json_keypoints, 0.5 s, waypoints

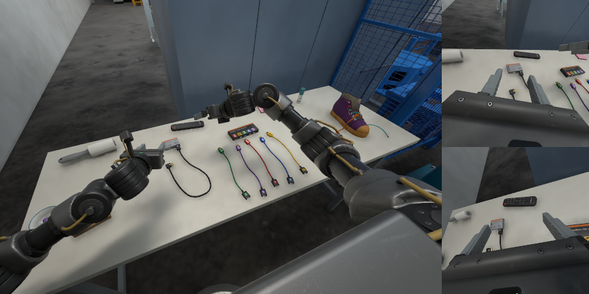R 719 -219 164, 71 34 -62, 21 -94 -27, 110. L 610 23 173, 87 -28 -41, -32 -95 -3, 54. Camera 124 -30 619, 64 -26 -72, -38 -93 0
{"right": {"points": [633.5, -259.5, 238.2, 705.4, -158.0, 182.1, 732.4, -280.1, 146.4]}, "left": {"points": [506.5, 57.3, 222.7, 598.3, -11.8, 172.0, 622.3, 58.2, 174.2]}}

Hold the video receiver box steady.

{"right": {"points": [733.9, -50.1, 221.7, 785.8, 18.7, 115.9, 794.6, -111.0, 115.6]}, "left": {"points": [573.1, -83.2, 166.7, 684.5, -108.5, 117.7, 680.3, -43.7, 117.7]}}
